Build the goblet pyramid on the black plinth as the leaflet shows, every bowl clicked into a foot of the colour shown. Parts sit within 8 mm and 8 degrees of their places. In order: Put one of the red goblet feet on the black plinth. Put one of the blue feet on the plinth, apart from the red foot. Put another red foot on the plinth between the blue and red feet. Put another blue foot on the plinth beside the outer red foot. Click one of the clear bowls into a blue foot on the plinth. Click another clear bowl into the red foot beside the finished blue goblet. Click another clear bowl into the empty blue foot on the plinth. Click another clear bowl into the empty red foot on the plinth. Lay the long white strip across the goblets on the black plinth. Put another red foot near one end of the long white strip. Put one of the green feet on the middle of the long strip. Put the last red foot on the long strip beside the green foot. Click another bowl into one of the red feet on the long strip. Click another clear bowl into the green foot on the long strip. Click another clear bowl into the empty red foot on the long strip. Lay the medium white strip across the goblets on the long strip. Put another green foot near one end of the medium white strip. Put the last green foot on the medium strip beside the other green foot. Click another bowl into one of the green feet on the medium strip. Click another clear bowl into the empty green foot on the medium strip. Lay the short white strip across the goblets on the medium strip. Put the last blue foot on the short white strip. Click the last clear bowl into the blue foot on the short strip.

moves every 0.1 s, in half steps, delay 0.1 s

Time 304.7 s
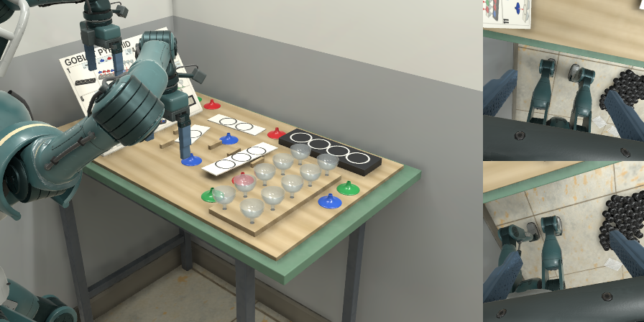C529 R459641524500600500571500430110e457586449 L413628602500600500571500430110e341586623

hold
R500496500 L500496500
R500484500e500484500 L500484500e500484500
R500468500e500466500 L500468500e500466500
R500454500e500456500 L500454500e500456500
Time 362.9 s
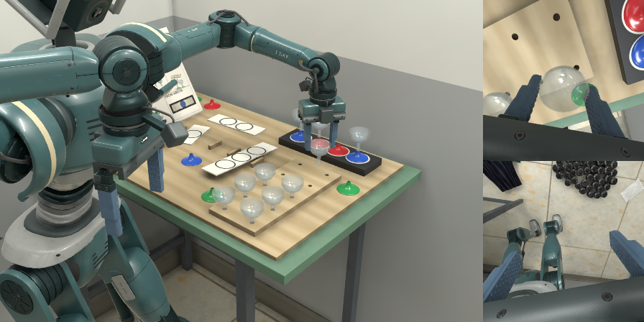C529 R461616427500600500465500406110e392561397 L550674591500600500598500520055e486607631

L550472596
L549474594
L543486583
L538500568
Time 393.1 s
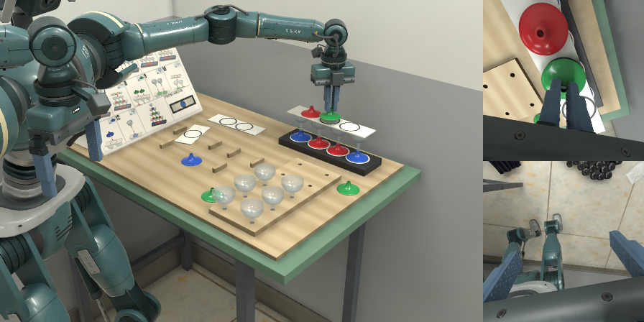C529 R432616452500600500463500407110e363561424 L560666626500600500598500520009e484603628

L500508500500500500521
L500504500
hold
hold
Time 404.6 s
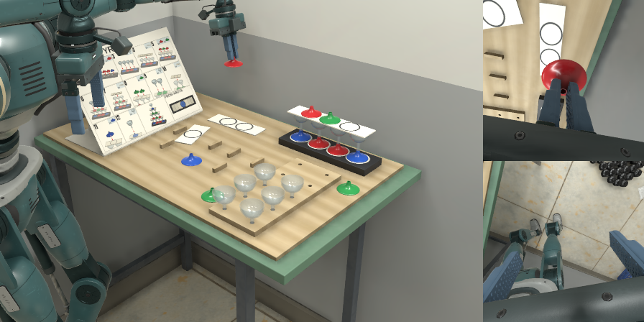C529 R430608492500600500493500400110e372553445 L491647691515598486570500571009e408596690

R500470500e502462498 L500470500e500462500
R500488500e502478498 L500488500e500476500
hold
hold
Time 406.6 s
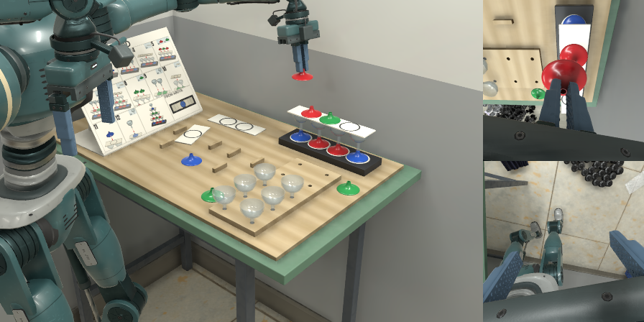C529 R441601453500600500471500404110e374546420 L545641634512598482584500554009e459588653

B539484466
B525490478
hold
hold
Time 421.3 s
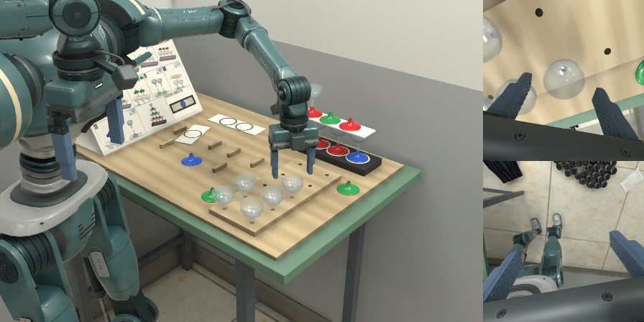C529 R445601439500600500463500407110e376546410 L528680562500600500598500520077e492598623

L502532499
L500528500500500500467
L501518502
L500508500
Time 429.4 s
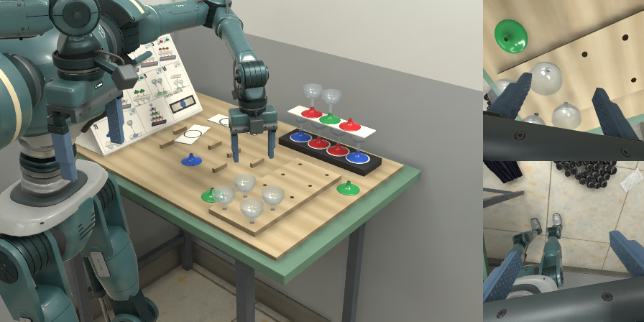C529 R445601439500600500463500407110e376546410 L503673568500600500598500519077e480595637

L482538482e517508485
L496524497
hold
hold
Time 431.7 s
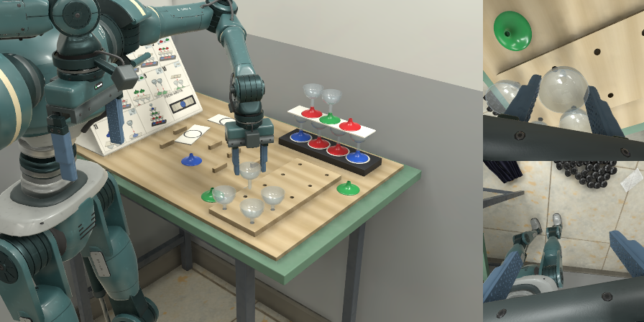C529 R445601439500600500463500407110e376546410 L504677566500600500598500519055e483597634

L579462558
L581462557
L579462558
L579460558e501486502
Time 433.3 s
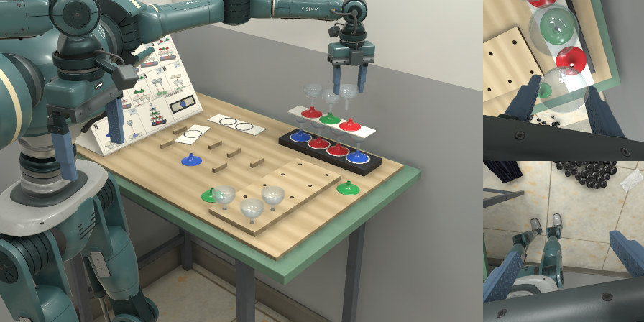C529 R445601439500600500463500407110e376546410 L570647614499600499598501520055e495589620

L501518502
L500506500
hold
hold
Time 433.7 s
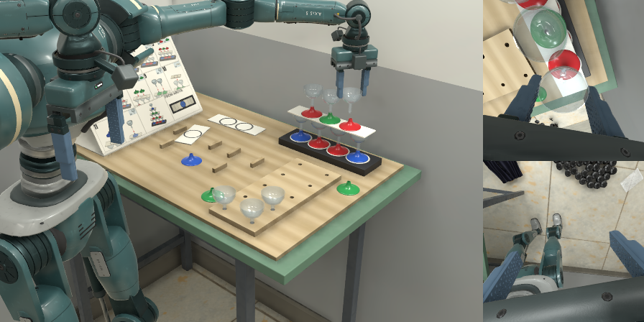C529 R445601439500600500463500407110e376546410 L571650616500600500598500520055e496591618

L503508496
L506516495
L504518495
L502516499
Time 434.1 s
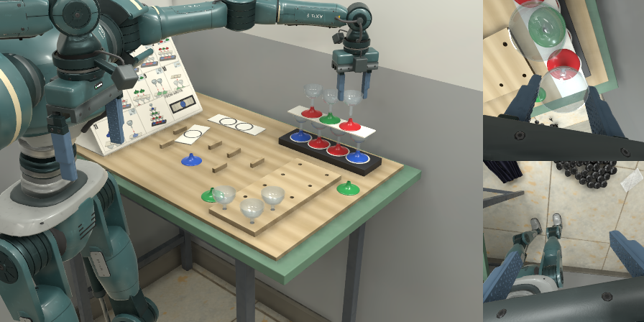C529 R445601439500600500463500407110e376546410 L572652615500600500598500519055e497592617

L500510500
L500508500
L502506499
L502506499
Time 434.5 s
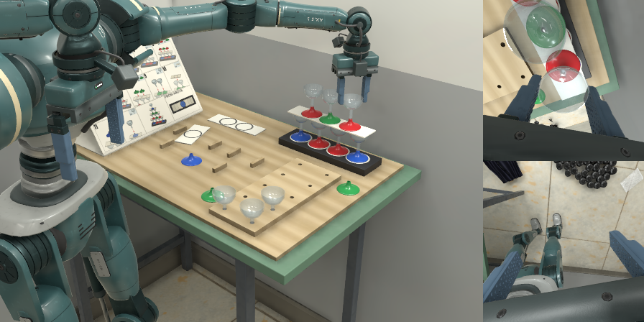C529 R445601439500600500463500407110e376546410 L572654615500600500598500520055e497593616

hold
hold
L498508501
L498514501
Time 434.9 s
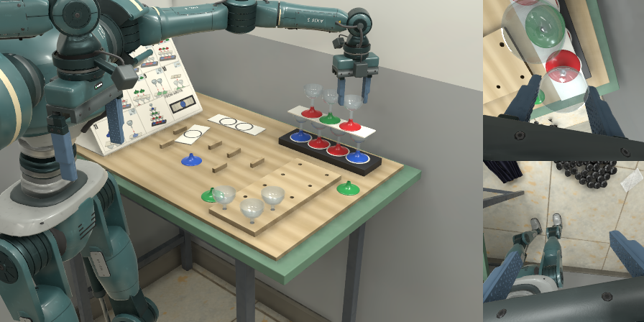C529 R445601439500600500463500407110e376546410 L572655615500600500598500520055e497593616

L498522501
L499528503
L499530503
L499526503
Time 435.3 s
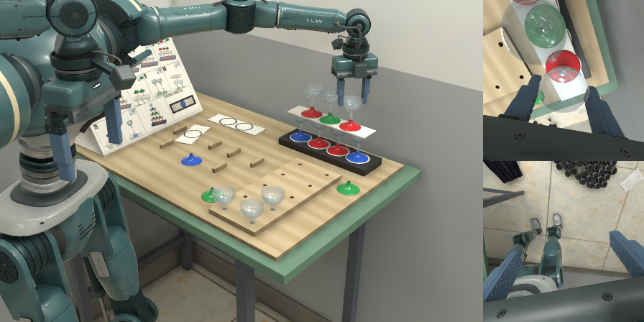C529 R445601438500600500463500407110e376546410 L572655615501600500598499520055e497593616

L499518503
L499508503
L501500502
L501492502
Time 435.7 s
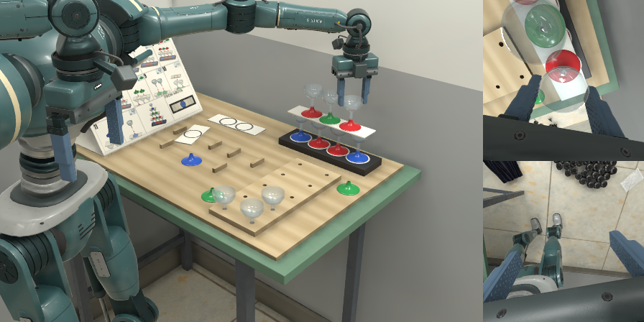C529 R445601439500600500463500407110e376546410 L572655615501600500598499520055e497593616

L498492501
hold
hold
hold
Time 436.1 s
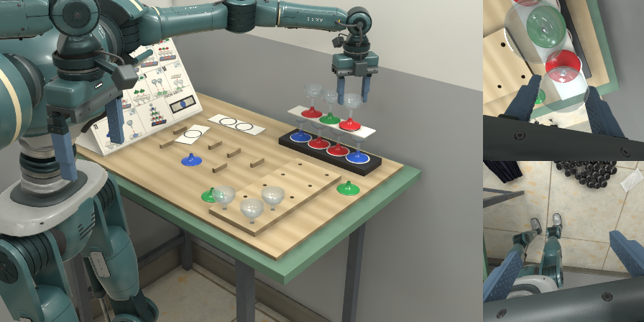C529 R445601439500600500463500407110e376546410 L572654615500600500598500520055e497593616

L503504501
L503508501
hold
L500504500500500500519
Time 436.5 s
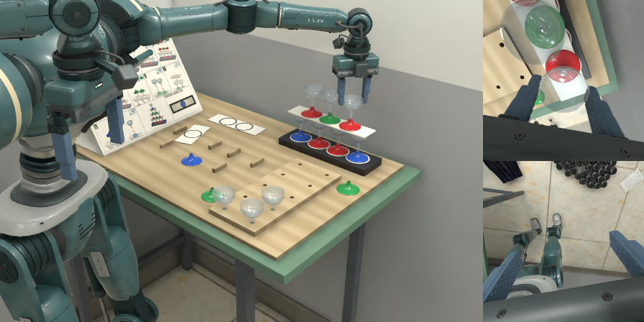C529 R445601439500600500463500407110e376546410 L572655615500600500598500520055e497593615

L500504500
hold
hold
L500500500
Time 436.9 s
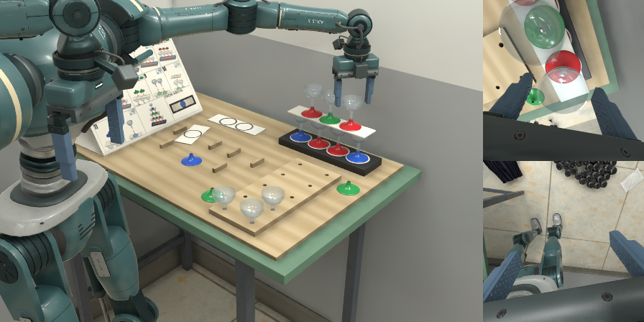C529 R445601439500600500463500407110e376546410 L572656615500600500598500520074e497593615

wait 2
L500484500
L498464501500498500506
L487438509500494500500
L472426521500488500500
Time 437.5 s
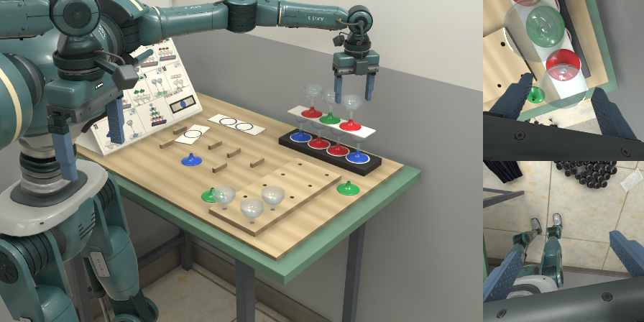C529 R445601439500600500463500407110e376546410 L572652615500600500598500520076e497592616

L448444543500484500500
L427476560500482500500
L416498568498480501500
L414508569498480501500
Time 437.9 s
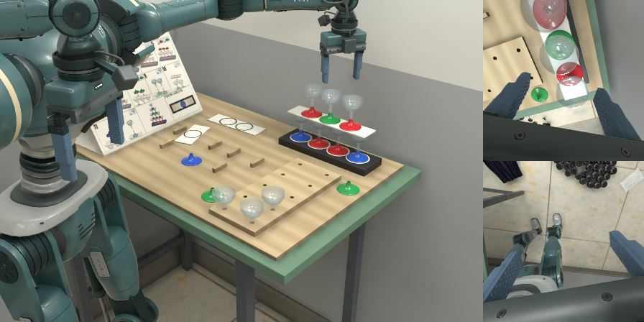C529 R445601438500600500463500407110e376546410 L562641623500600500595499530080e487588630

L413516567498480501500
L415524566501482502500
L417536565501482502500
L422544563498480501500
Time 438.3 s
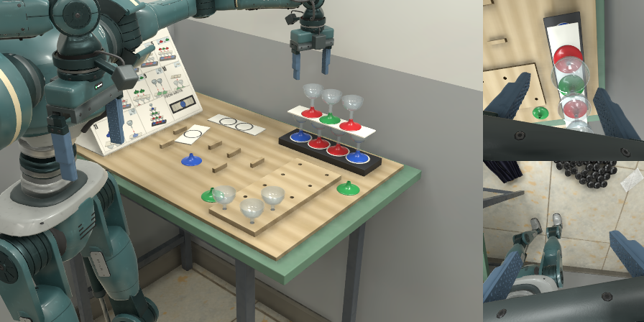C529 R445601439500600500463500407110e376546410 L544644638501600500590499544080e468591645

L423548560498480501500
L425552559500482500500e427516524
L425554559501482502500e429520519
L426554558500480500500
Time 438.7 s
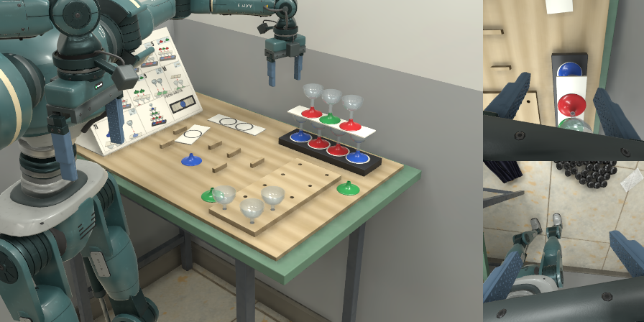C529 R445601439500600500463500407110e376546410 L527654651501600500583500556080e451594653

L426556558500480500500
L425558559498482501500
L433566553498482501500
L443576547500480500500e462510501
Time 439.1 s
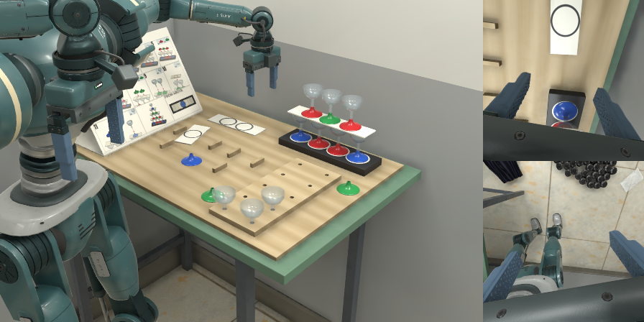C529 R445601439500600500463500407110e376546410 L511666664500600500574500567080e437596656

L459586534500482500500e491512500
L474590520500484500500e511510499
L489572510500488500500e521504498
L497548504e517508498
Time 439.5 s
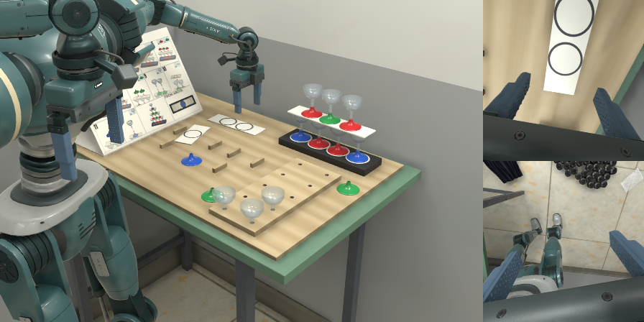C529 R445601439500600500463500407110e376546410 L501684671500600499564500577080e434598656

L500522500502498499500e513502500
Le500500500
hold
hold
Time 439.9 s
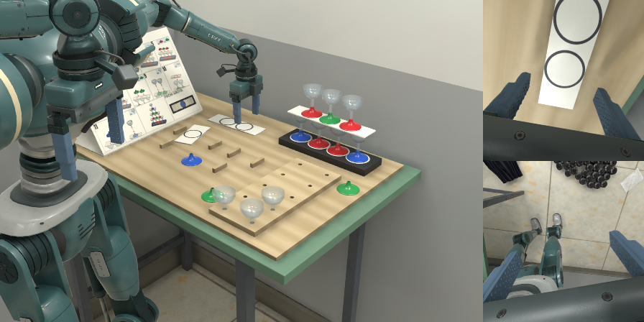C529 R445601439500600500463500407110e376546410 L501690672500600500562500579080e437599655

L500516500500500500490
L501530497
L502534499e532492497
L502528499e529486496
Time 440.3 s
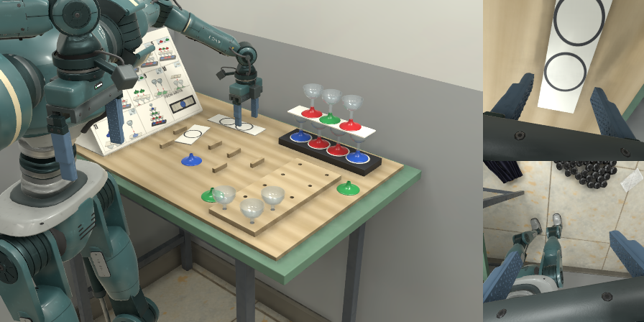C529 R445601439500600500463500407110e376546410 L501693672500600500562500579070e438599655

L498520501
L498514501
L500508500
L502504499e511492499
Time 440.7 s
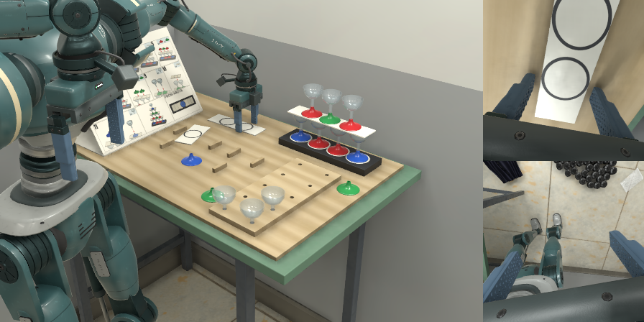C529 R445601439500600500463500407110e376546410 L501698672500600500562500579070e443597655

hold
hold
hold
L500500500500500500476
hold
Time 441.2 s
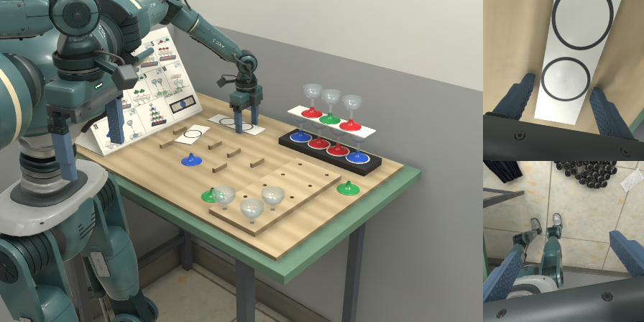C529 R445601439500600500463500407110e376546410 L501699672500600500562500579070e445596654

hold
hold
hold
hold
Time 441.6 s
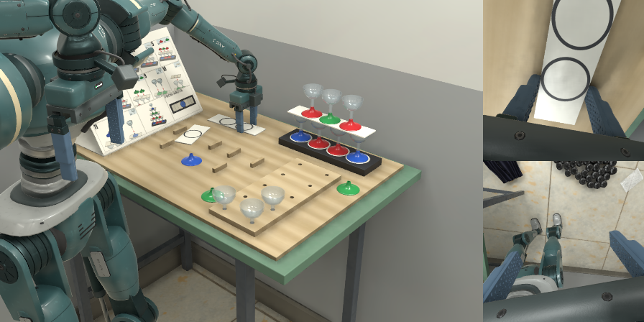C529 R445601439500600500463500407110e376546410 L501699672500600500562500579057e445596654

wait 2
L500484500e499486503
L500464500
L498434501
L500408500
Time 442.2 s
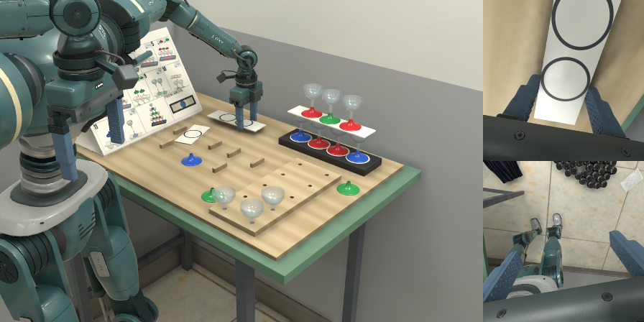C529 R445601439500600500463500407110e376546410 L501693671500600500562500579057e443594655

L502394499
L506392495500502500500e461490502
L520394485498504501500e479494499
L532400475e497496499
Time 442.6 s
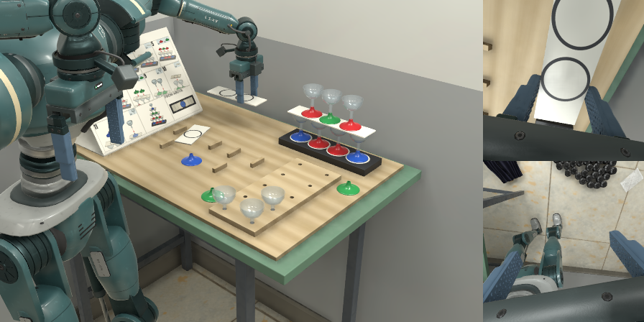C529 R445601439500600500463500407110e376546410 L502671671501600500562499578057e433591656

L546410463501502502500e526496498
L560422451501502502500e543500496
L572440443
L579452439500502500500
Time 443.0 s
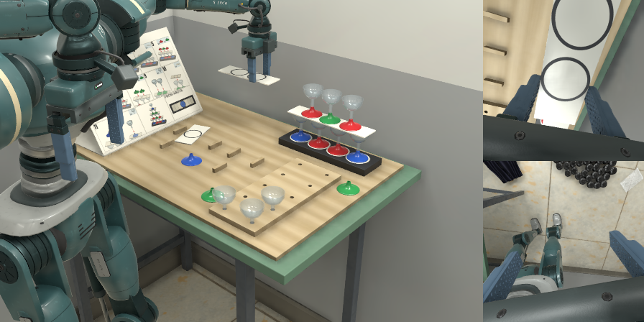C529 R445601439500600500463500407110e376546410 L513653662500600500564500577057e436591656

L582462436500504500500
L583468435
L585474434
L584478432500502500500
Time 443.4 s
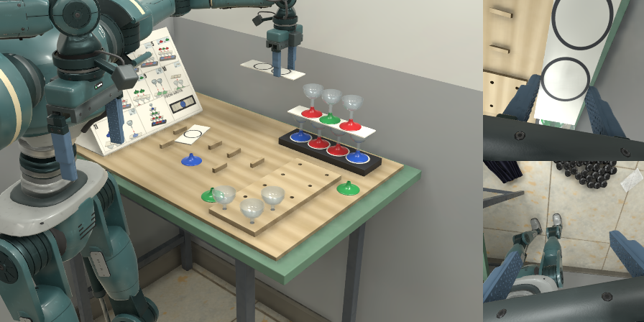C529 R445601439500600500463500407110e376546410 L531645648500600500565500576057e453591652

L584482432
L587486433502502499500
L587492433501504497500e584494441
L586496431e583490435
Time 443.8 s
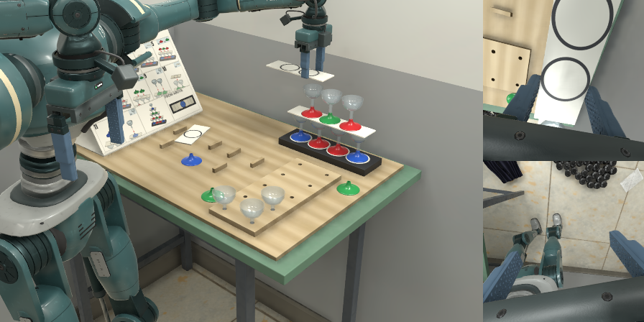C529 R445601439500600500463500407110e376546410 L549642634500600500566500575057e472593643

L585498434e583496426
L576506438502502499500
L550520461
L521528485
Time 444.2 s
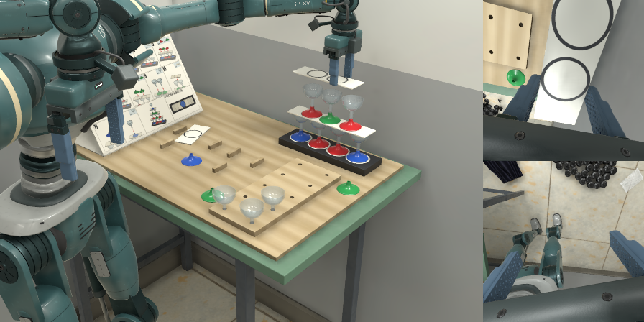C529 R445601439500600500463500407110e376546410 L566642620500600500568500574057e489592627

L504520500
hold
hold
hold
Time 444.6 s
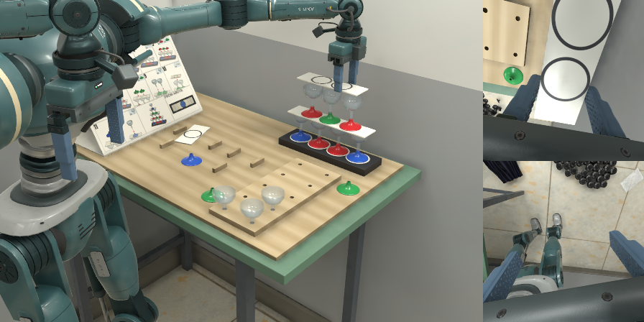C529 R445601439500600500463500407110e376546410 L567646619501600501567499574057e492593624

L502514499
L503526496
L503528496500502500500
L502520499
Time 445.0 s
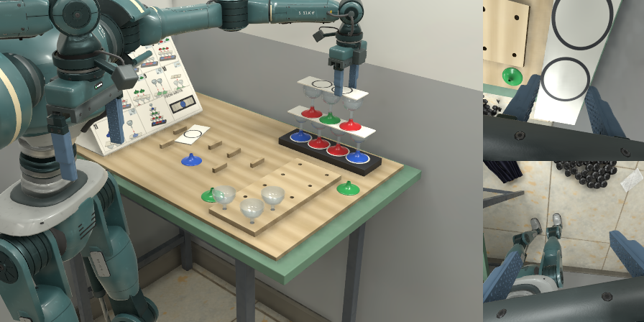C529 R445601439500600500463500407110e376546410 L568649619500600501568499574057e492594623

L500512500
L500506500500500500519
hold
L500502500
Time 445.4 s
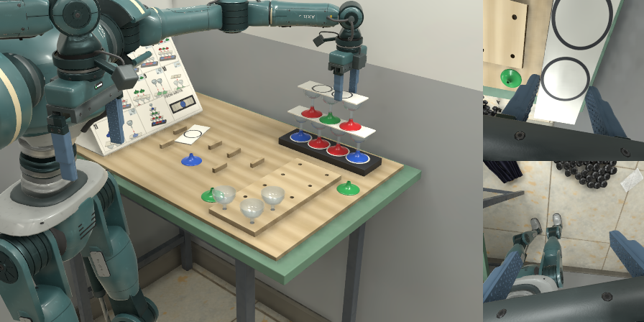C529 R445601439500600500463500407110e376546410 L568652619501600501568499573063e492595623

hold
hold
hold
L498484501
L496464500500500500460
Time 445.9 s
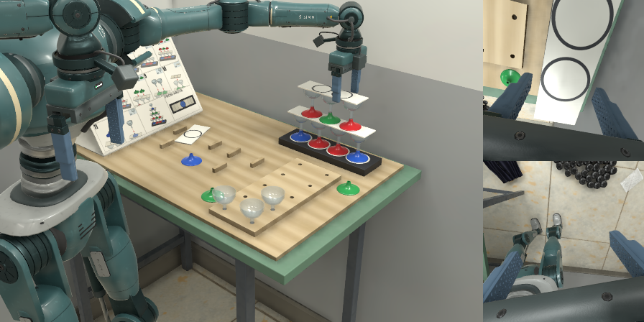C529 R445601439500600500463500407110e376546410 L568652619501600501568499573076e492595623

L479442490501500502460
L460434478502500504460
L434456464503500505468
L413488453505500504500
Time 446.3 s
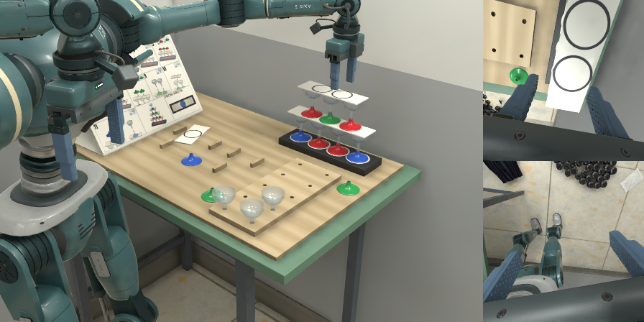C529 R445601439500600500463500407110e376546410 L563641616500600501568499573057e489592627

L405516450505500504500
L405532450503498505500
L409546450502498508500
L412552451504500507500
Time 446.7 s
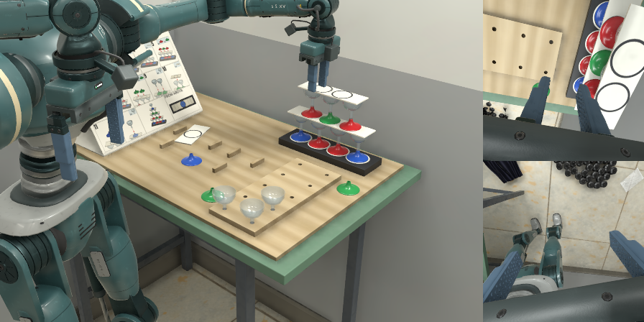C529 R445601439500600500463500407110e376546410 L545642606497600505568499573034e479593638

L413554453503500505500
L413554453503500505500
L413554453503500505500
L413554453503500505500
